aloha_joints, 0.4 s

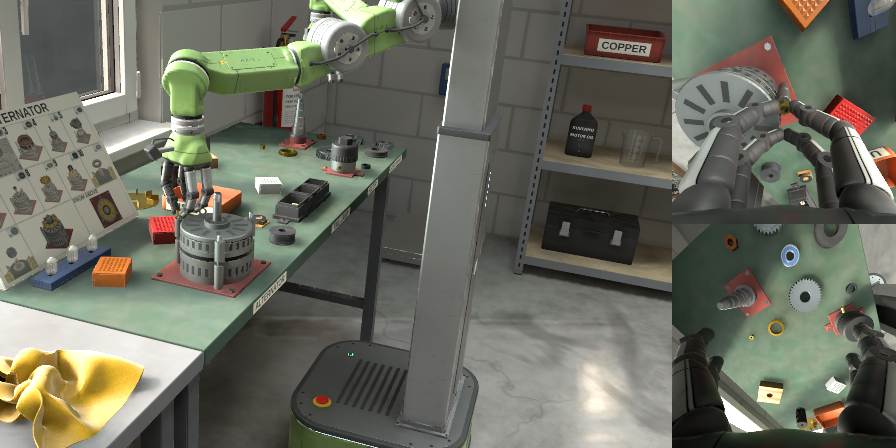R joints 34 -28 86 52 125 142 -60, 398 -412 242, 0 0 -100, -87 49 0, 126, tips 19 -83 141, 18 82 142, -18 83 142, -18 -83 141. L joints 46 -29 87 28 33 -104 141, 347 472 115, 0 0 -100, 91 -42 0, 7, tips 19 11 147, 18 -12 147, -18 -5 145, -18 5 145. Torso joints 786. Base. Camera -297 1672 614, 26 -90 -36, -95 -30 8
[0.804, -0.504, 1.510, 0.493, 0.570, -1.811, 2.469, 0.06, 0.019, 0.011, 0.147, 0.018, -0.012, 0.147, -0.018, -0.005, 0.145, -0.018, 0.005, 0.145, 0.599, -0.490, 1.496, 0.911, 2.184, 2.471, -1.051, 1.00, 0.019, -0.083, 0.141, 0.018, 0.082, 0.142, -0.018, 0.083, 0.142, -0.018, -0.083, 0.141, 0.786, 0.000, 0.000, 0.000]

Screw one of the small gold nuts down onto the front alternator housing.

[0.834, -0.491, 1.451, 0.579, 0.600, -1.867, 1.808, 0.00, 0.019, -0.004, 0.140, 0.018, 0.009, 0.137, -0.018, 0.011, 0.136, -0.018, -0.011, 0.136, 0.599, -0.491, 1.508, 0.905, 2.177, 2.481, -1.058, 1.00, 0.019, -0.083, 0.141, 0.018, 0.083, 0.142, -0.018, 0.083, 0.142, -0.018, -0.084, 0.141, 0.782, 0.000, 0.000, 0.000]
